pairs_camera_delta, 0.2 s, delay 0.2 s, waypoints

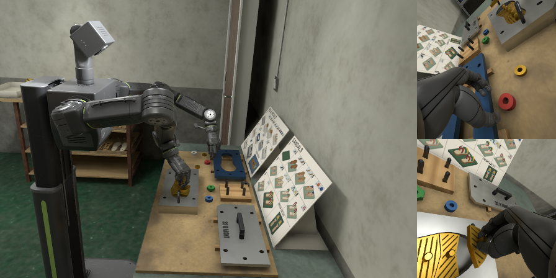R -105 177 1215, -8 93 36, 81 27 -52, 4, tips 13 31 104, 20 47 106, 5 47 105, -9 35 47, -18 35 43. L 12 81 1603, -6 93 36, -28 -36 89, 38, tips 12 -14 104, 20 -65 105, 5 -65 105, -8 -34 55, -18 -33 50. Base. Camera 714, 6 -93 -36

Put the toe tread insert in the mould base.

R: position x=-11 y=+21 z=+11 rotation rx=-0.4 ry=+5.6 rz=+2.2 grip=-4 thumb thumb_x=+1 thumb_y=+11 thumb_z=-4 index index_x=-1 index_y=-6 index_z=-3 middle middle_x=+0 middle_y=-4 middle_z=-2 ring ring_x=+1 ring_y=-1 ring_z=+1 little little_x=+1 little_y=-1 little_z=+1 | L: position x=+0 y=+0 z=-2 rotation rx=+0.0 ry=+0.0 rz=+0.1 grip=-1 thumb thumb_x=+0 thumb_y=+0 thumb_z=+0 index index_x=+0 index_y=+0 index_z=+0 middle middle_x=+0 middle_y=+1 middle_z=+0 ring ring_x=+0 ring_y=+0 ring_z=+0 little little_x=+0 little_y=-1 little_z=-1 | base forward=+0 left=-1 turn_left=+0.0
